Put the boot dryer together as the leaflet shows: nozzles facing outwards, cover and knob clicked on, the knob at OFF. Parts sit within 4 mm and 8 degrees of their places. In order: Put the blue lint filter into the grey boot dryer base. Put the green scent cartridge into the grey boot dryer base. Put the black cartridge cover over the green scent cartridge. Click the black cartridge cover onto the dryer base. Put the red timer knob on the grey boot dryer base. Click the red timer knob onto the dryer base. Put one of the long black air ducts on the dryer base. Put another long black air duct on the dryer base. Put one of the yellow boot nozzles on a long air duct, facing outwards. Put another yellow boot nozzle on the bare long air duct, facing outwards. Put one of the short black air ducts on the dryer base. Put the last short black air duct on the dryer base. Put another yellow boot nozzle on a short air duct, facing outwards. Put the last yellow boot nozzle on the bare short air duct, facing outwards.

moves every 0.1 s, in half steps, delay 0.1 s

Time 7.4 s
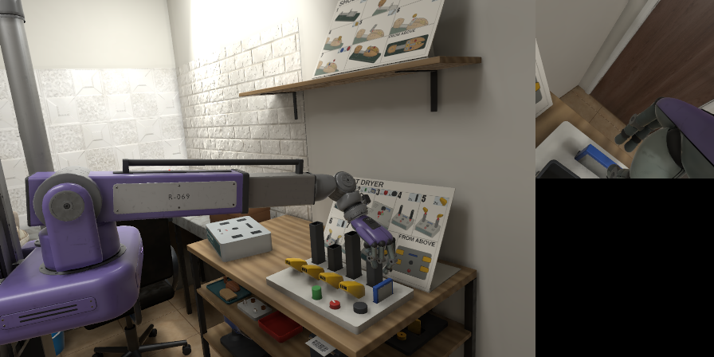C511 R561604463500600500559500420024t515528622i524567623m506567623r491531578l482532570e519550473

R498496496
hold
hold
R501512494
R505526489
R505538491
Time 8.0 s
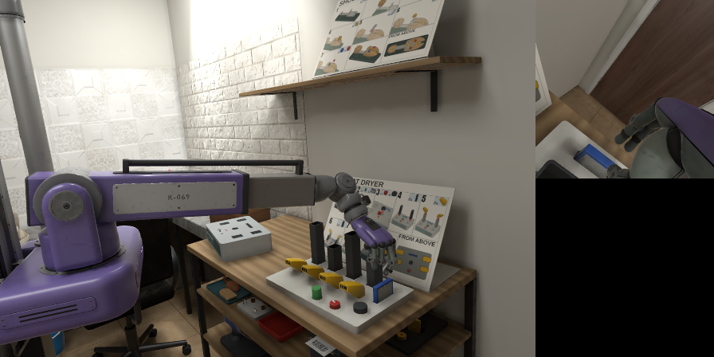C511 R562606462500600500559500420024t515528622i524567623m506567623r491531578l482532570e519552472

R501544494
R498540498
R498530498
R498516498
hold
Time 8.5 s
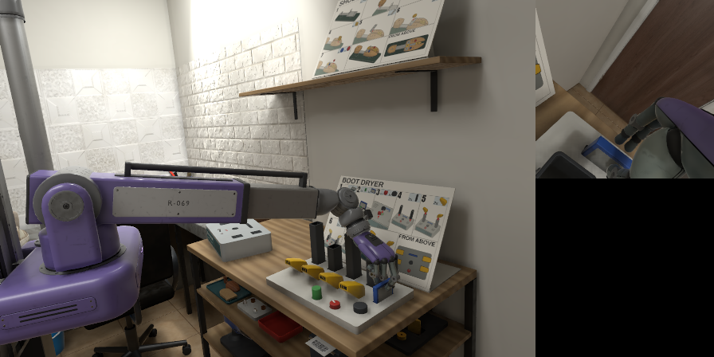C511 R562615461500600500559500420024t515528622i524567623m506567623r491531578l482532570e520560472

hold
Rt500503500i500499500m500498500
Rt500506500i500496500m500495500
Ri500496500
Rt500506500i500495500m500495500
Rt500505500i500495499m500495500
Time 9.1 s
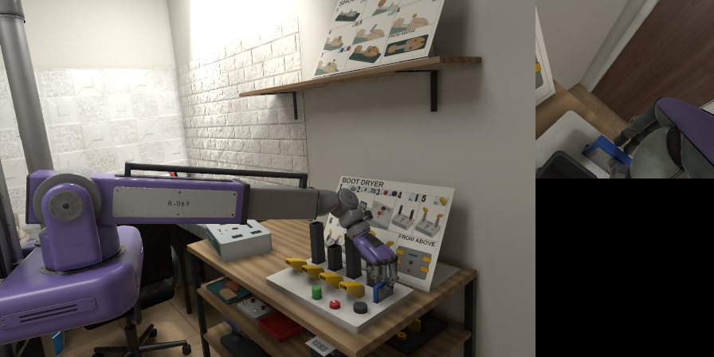C511 R562615461500600500559500420013t515534622i524563623m506562623r491531578l482532570e520560472

Rt500504500i500496499m500495500
Rt500500499m500497500
Rt500505498i500501500m500498499l501500500
Rt501511496i499499500m500496498r500499497l501500498
Rt501517493i499496499m500494496r500499496l502499496
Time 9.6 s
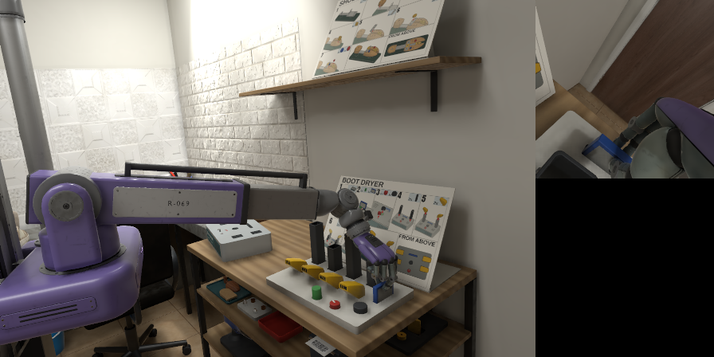C511 R562615461500600500559500420009t516536622i524561622m506560623r491531578l482532570e520560472

Rt501515494i499494499m500492496r500499496
Ri499493498m499491496r500499496l502499496
Rt501513495r500499496l501499496
Rr500499496l501499496
Rr500499496l501499496
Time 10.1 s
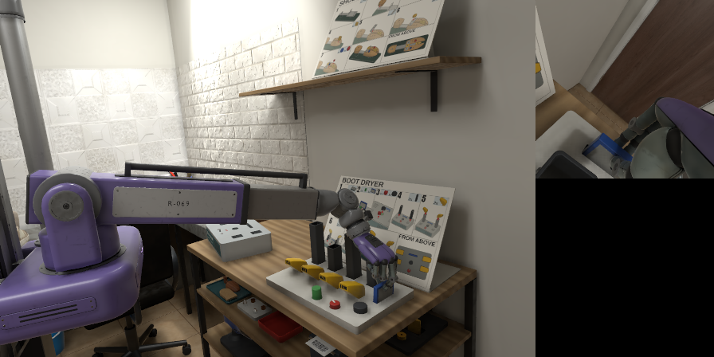C511 R562615461500600500559500420007t515538622i523560622m506560623r492529572l483530563e520560472

Rr500499496l501500496
R500494498r500499496
R500476498r500499496
R498454500r500500496l500501498
R491428509500496498500
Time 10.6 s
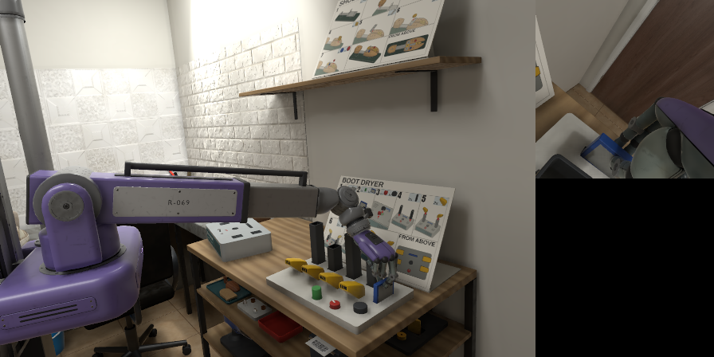C511 R562611462500600500559500420007t515538622i523560622m506559623r492528567l484530558e519556472

R482410520500490498500
R473400531500486498500r500500497
R465398537500484498500
R460400542500482496500
R454404546498480496500
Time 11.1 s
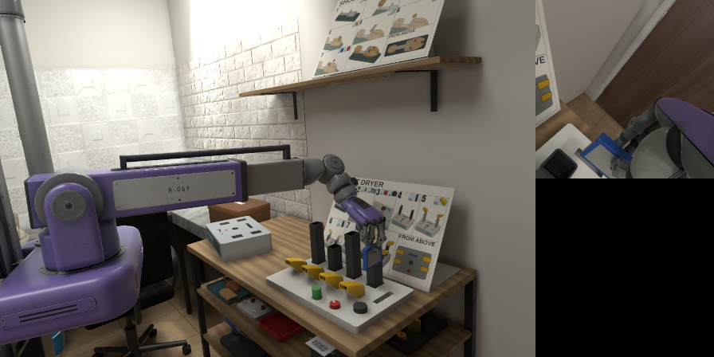C511 R555586470503600500569498427007t515538622i523560622m506559623r492528565l483531557e509535476

R449414553498478498500
R443422559500478500500
R438436570500476500500
R437452580500472502500
R438474588502472502500
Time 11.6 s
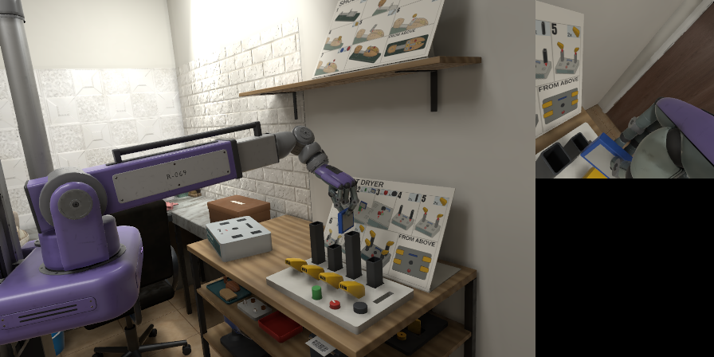C511 R541568487504600499582496444007t515538622i523560622m506559623r492528565l483531557e493521486

R440494592502474504500
R443510596501474506500
R445520596501474506500
R446528593503476506500
R446534593503478506500
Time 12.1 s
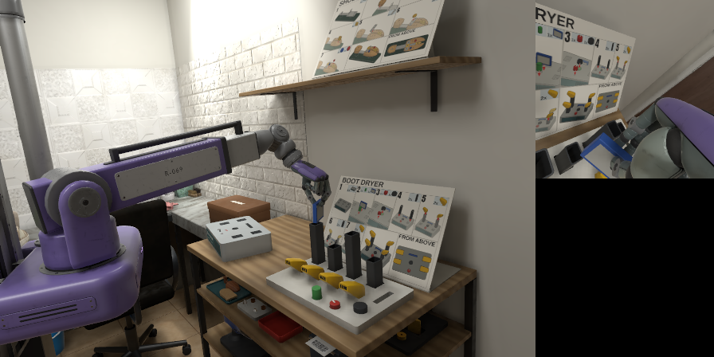C511 R526571512500600500593500464007t515538622i523560622m506559623r492528565l483531557e480522501

R446536591501480506500
R444536590501480506500
R440534590503478506500
R438530588502478504500
R436526586502478502500t500512495r500501498
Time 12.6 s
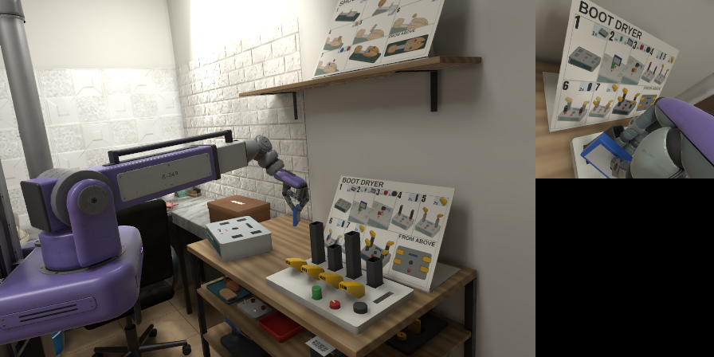C511 R512579534496600499598504480007t515538622i523560622m506559623r492528565l483531557e472528514

R434522588502478502500
R436516590502476502500
R436514592502476500500
R438512592502476500500
R438510594502476500500
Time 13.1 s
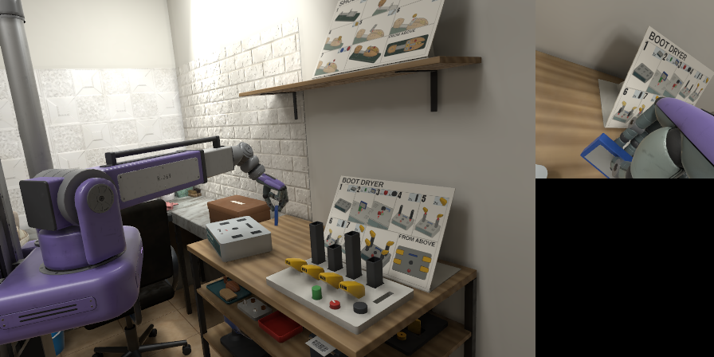C511 R494585560496600499600504503007t515537622i523560622m506559623r492529564l483531556e456533534

R438508592502474498500
R438508594502474498500
R438510592502476498500
R438514590504476498500
R437522582504476498500
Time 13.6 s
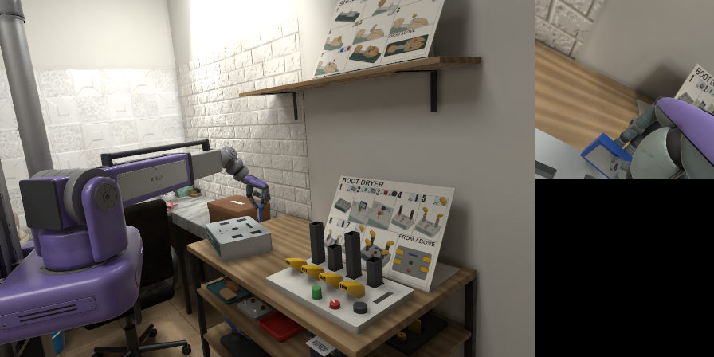C511 R479588583498600498597502522007t515537622i523560622m506559623r492529564l483531556e446535548

R444528571502478498500
R460532550502486498500
R477532530502492500500
R489522511
hold
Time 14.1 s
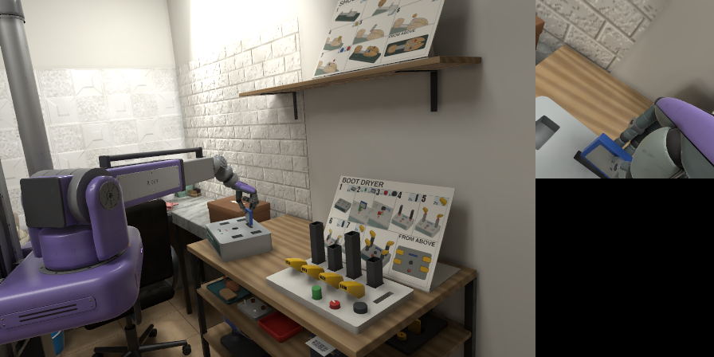C511 R468596597500600499593500536007t515537622i523560622m506559623r492529564l483531556e437544560

hold
hold
hold
R498498496503494494500
R493500495507488489500
hold
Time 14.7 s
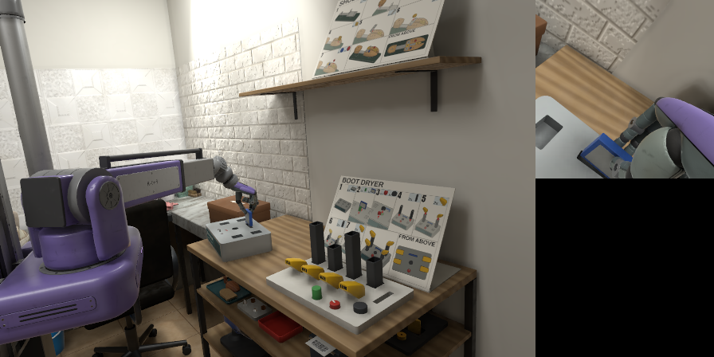C511 R468596597503600501592497538007t515537622i523560622m506559623r492529564l483531556e435545557

R498500496502496498500
hold
hold
R500500498
R500502498502502500500
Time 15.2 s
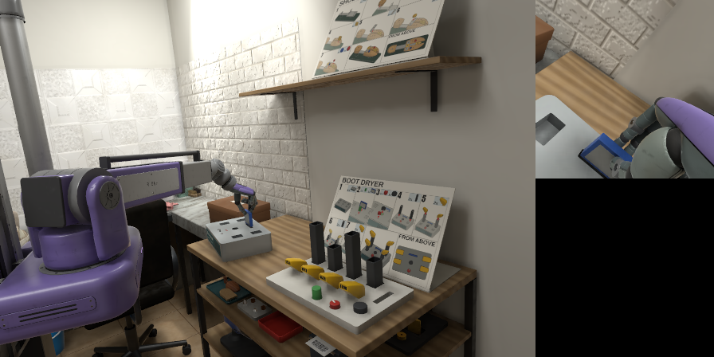C511 R468597597505600502591495541007t515537622i523560622m506559623r492529564l483531556e435545556

R500508500
R500512498
R500508498
hold
hold
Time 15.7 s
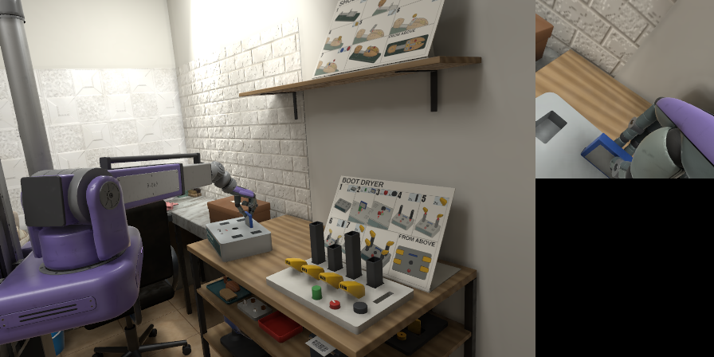C511 R468599597505600503591494540007t515537622i523560622m506559623r492529564l483531556e435547556

R500508498
R500522498
R500528498
R500528498
R500528498
R500524498
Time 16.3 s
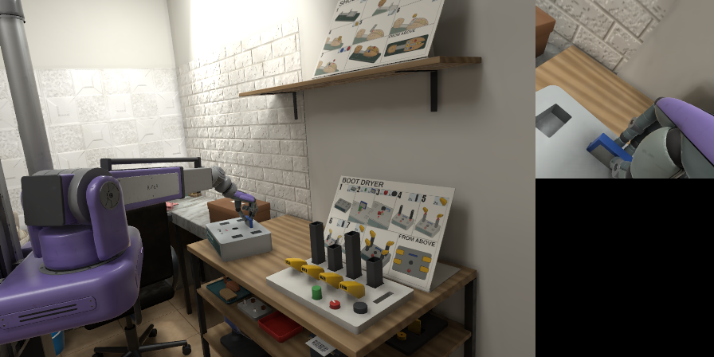C511 R468605597505600503591494540007t515537622i523560622m506559623r492529564l483531556e435553557

R500514498
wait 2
Rt500506498i500497499m500496498r500500499
Rt500501500i500501500m500501500r500501500l501500500
Rt500499500r499500500l499500500
Rr500500499l499500500
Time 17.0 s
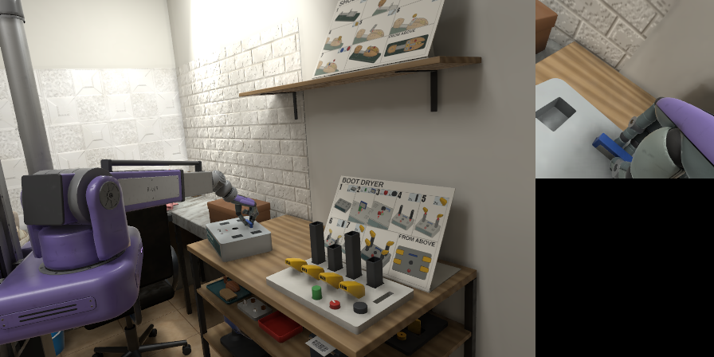C511 R468608597505600503591494540009t515537622i523561622m506560623r493529564l483531556e435555557

Rt500499500i500501500m500501500r500500499l500500501
Rt500499500l501500500
Rt500495500i500505500m500505500r500500501l501500501
Rt500490500i500510501m500509500r500500503l500500506
Rt500487500i500513501m500511500r499501510l500500509
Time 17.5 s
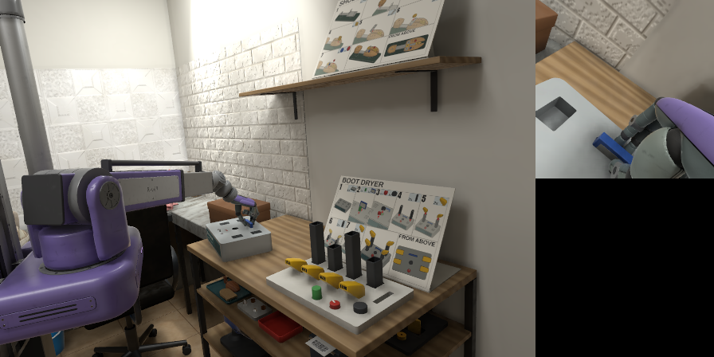C511 R468608597505600503591494540020t515531622i523567623m506566623r492529566l483531558e435555557

Rl500501510
Rr499501506l500501505
Ri500501500r500501503l499501504
Ri500499500r500501503
Ri500498500
Rm501501500l501501503
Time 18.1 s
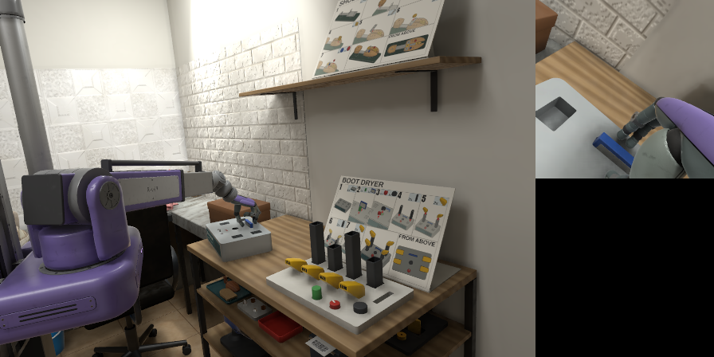C511 R468608597505600503591494540038t515521622i523574623m506574623r492531578l482532569e435555557

hold
Rl500500502
Rl500500501
R503486494
R507464487500504500500
R519456466498510502500
R534466435497520506500
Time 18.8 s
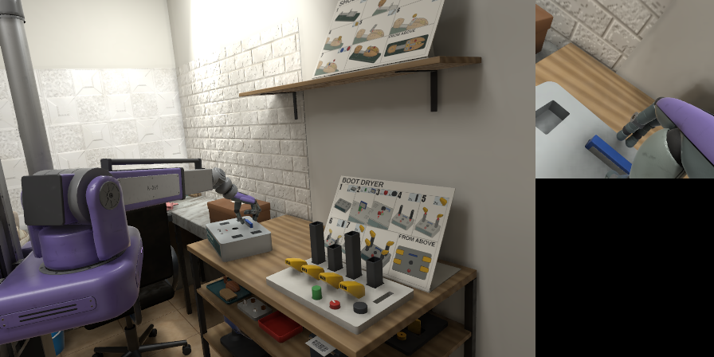C511 R469604595505600503592495539038t515521622i523574623m507574623r492531578l482532570e435553556

R548482409497526508500
R551494399497530508500
R551500395497532508500
R550502393497532506500
R548502393497532506500
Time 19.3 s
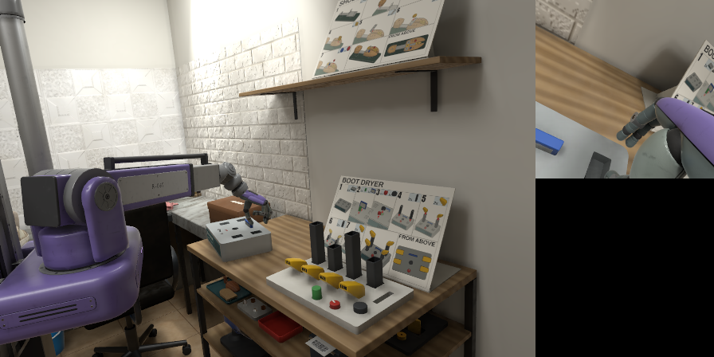C511 R482601569497600500599503512038t515521622i523574623m507574623r492531578l482532570e446547538

R546500393496532504500
R546498393496532504500
R548498391496532502500
R546498393494532501500
R544498391494530501500
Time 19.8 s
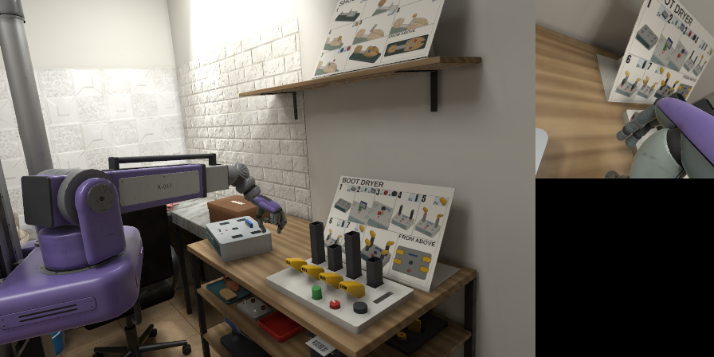C511 R494601541494600499599506484038t515521622i523574623m507574623r492531578l482532570e456546521

R542500392496530500500
R540502390496532500500
R538504388496532500500
R536506386496532500500
R536508388496534498500
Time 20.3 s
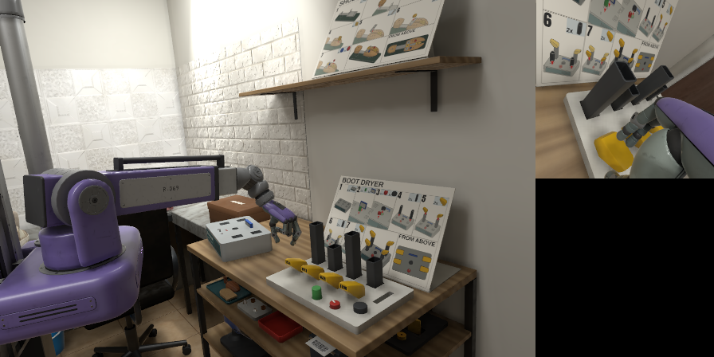C511 R504602513492600499590507458038t515521622i523574623m507574623r492531578l482532570e465546503

R536508390496534496500
R538508390498534496500
R538508388499536494500
R538512388499536492500
R536516390497536492500
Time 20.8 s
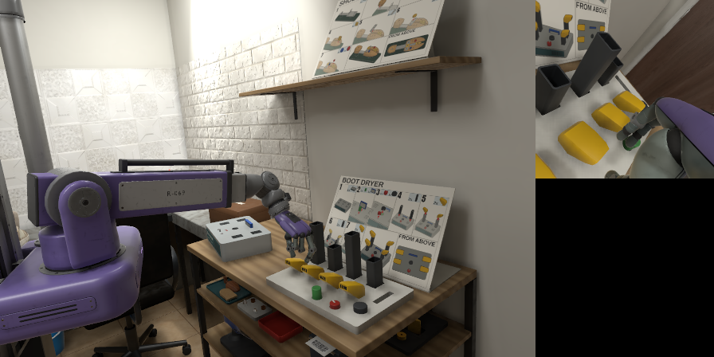C511 R513604485496600501573503432038t515521622i523574623m507574623r492531578l482532570e474549485

R531526405497532492500
R523536428497524494500
R514534453498516496500
R506518479
R501504494500502498500
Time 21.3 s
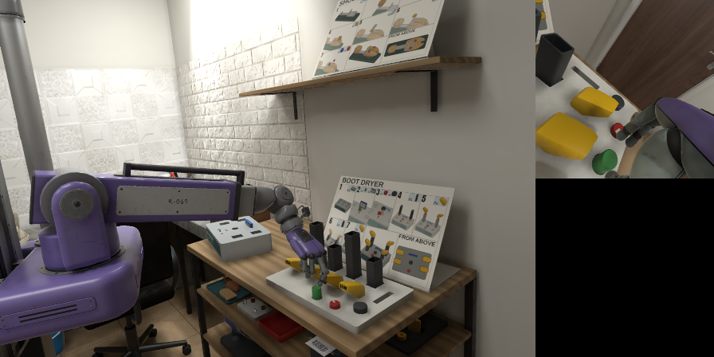C511 R519612469500600500559500419038t515521622i523574623m507574623r492531578l482532570e479555476

hold
hold
R502514500
R502528500
R500532498
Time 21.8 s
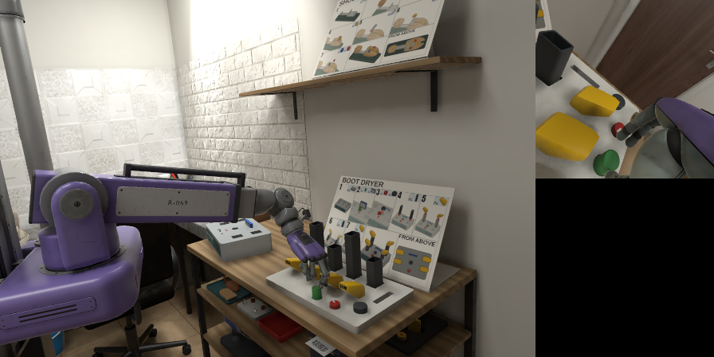C511 R519613469500600500559500419038t515521622i523574623m507574623r492531578l482532570e479556476

R498526498
R500514498
hold
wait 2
Rt500503500i500493500m500496500
Rt500507500i500492500m500493500
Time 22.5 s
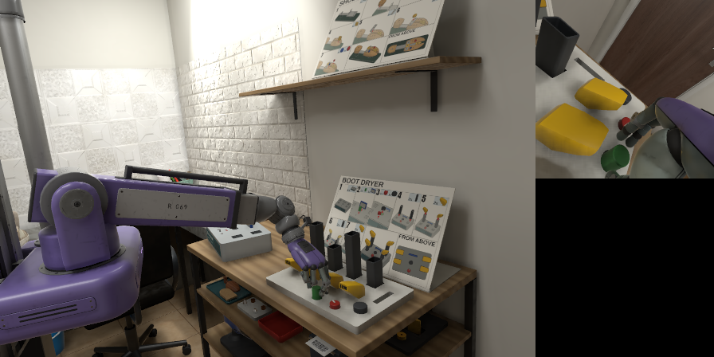C511 R519618469500600500559500419038t515521622i523574623m507574623r492531578l482532570e479561476

Rt500510500i500491500m500490500
Rt500510500i500492499m500495500
Rt500504500m500495500
Rt500501499i500497499m499498499
Rt501506497i499496499m499496498r500499498l501500499
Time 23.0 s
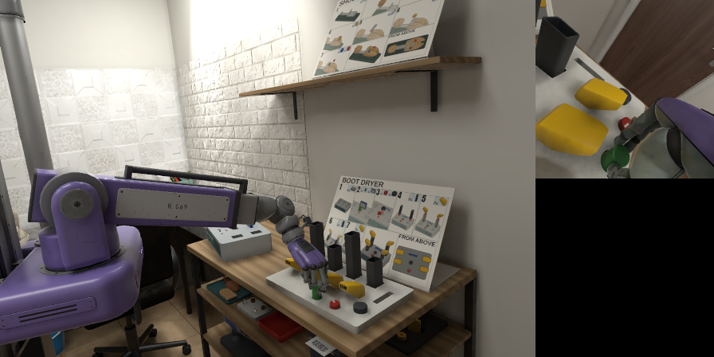C511 R519618469500600500559500419021t515529623i524564623m507566623r492531578l482532570e479561476

Rt502512496i499494499m499495498r500499496l501499496
Rt502513496l502499496
Ri499493499r500499496l502499496
Ri499492498m500494498r500499496l502500496
Rr500499496l501499496
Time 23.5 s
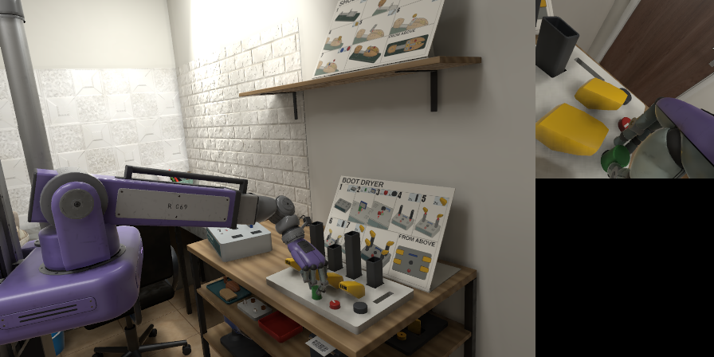C511 R519618469500600500559500419019t515530621i524563623m506564623r492530574l483531565e479561476

Rr500499496l501499496
Rm500495498r500499496l500499496
R498488498
R498468500r500499496
R487450515500494502500r500499496l500501499
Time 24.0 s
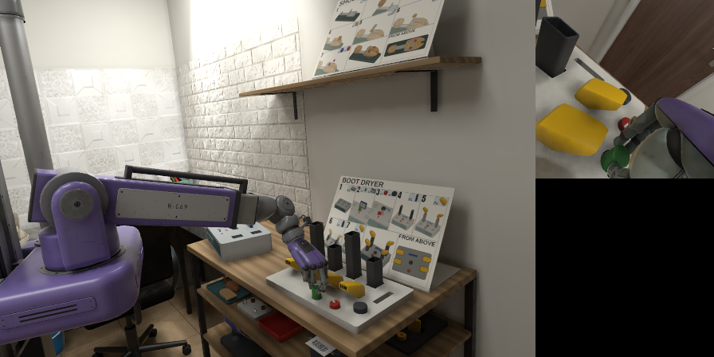C511 R519617469500600500559500419019t515529622i524563623m506564622r492529569l484530559e479559476

R470444541500486504500
R452450563501478508500
R441460578501474508500r500500497l500501499
R440468586501472508500
R440476592501470510500
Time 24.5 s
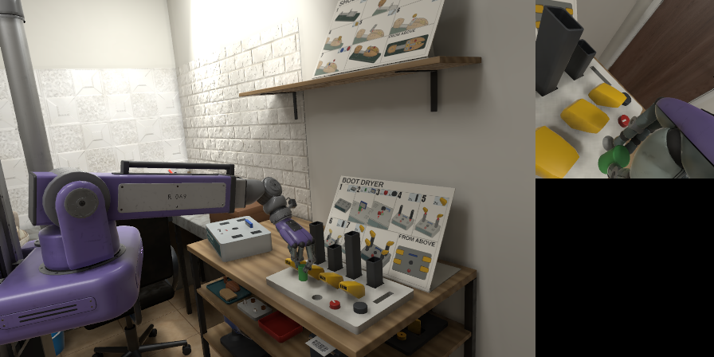C511 R508604484496600499571503430019t515529622i524563623m506564622r492528565l483531557e468548486

R447480595501470508500
R451482601501472506500
R455484605503472506500
R461486604502474504500
R461488604504474502500
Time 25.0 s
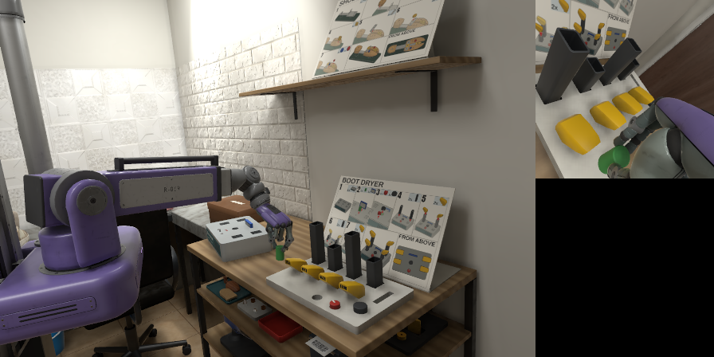C511 R495600510491600497586507450019t515529622i524563623m506564622r492528565l483531556e458544504

R462490606504476502500
R459492604504476502500
R457492604504474502500
R453494603504474502500
R449496601504474502500
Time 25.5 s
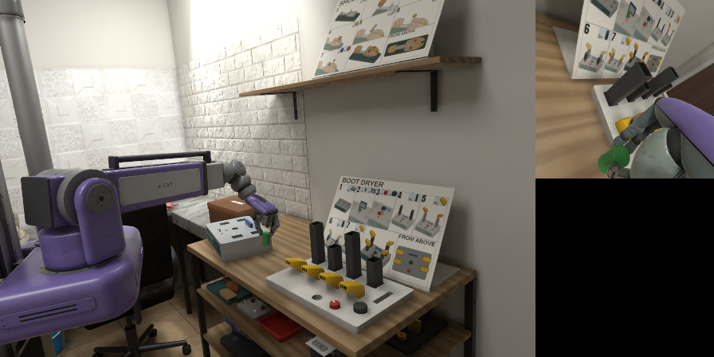C511 R486598534491600497595508468019t515529622i524563623m506564622r492528565l483531556e451543519

R445498600504474500500
R443496598506474499500
R443496598506474497500
R443492598506472497500
R445490598504474496500
